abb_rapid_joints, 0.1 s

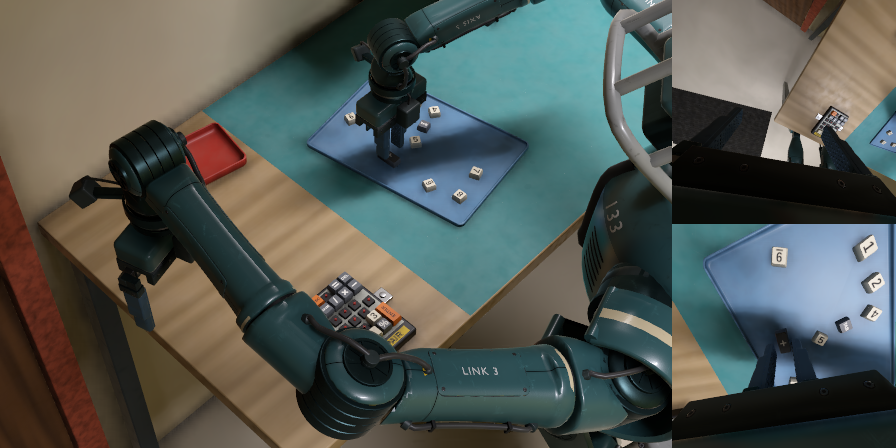R joints 96 34 -111 84 -83 73 64, 522 -186 39, 0 0 -100, -27 -96 0, 23. L joints 120 43 -103 64 -73 106 -159, 536 339 307, 0 0 -100, 0 -100 0, 110. Torso joints 387. Base. Camera 0 896 1340, 31 -54 -78, -88 -48 -2
T_ROB_R: MoveAbsJ [95.8,34.2,-110.8,84.3,-83.1,73.1,63.7], vmax, fine, tool0;
T_ROB_R: g_MoveTo 23.0;
T_ROB_L: MoveAbsJ [119.8,42.7,-103.4,64.2,-73.5,105.8,-158.7], vmax, fine, tool0;
T_ROB_L: g_MoveTo 110.0;
Set_torso [386.5];
Set_base [0.0,0.0,0.0];

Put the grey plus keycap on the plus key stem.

T_ROB_R: MoveAbsJ [95.6,33.5,-112.6,83.7,-82.8,71.3,63.6], vmax, fine, tool0;
T_ROB_L: MoveAbsJ [119.8,42.7,-103.4,64.1,-73.5,105.8,-158.7], vmax, fine, tool0;
Set_base [-0.1,0.0,0.0];
